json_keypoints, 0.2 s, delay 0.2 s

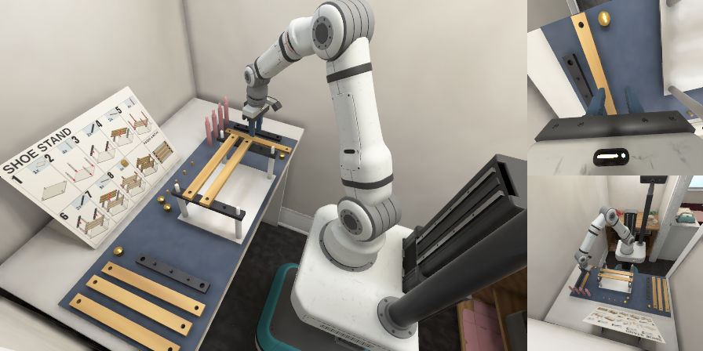R 476 -318 956, 0 0 -100, 20 98 0, 36. Base. Camera 198 428 1572, 20 -64 -74, -93 -35 6
{"arm": {"points": [476.8, -318.4, 1075.9, 470.8, -345.6, 955.9, 481.8, -290.8, 955.9]}, "base": [0.0, 0.0, 0.000]}

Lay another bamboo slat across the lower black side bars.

{"arm": {"points": [479.3, -353.5, 1040.1, 478.1, -381.7, 920.1, 480.2, -325.8, 920.0]}, "base": [0.1, 0.0, 0.000]}
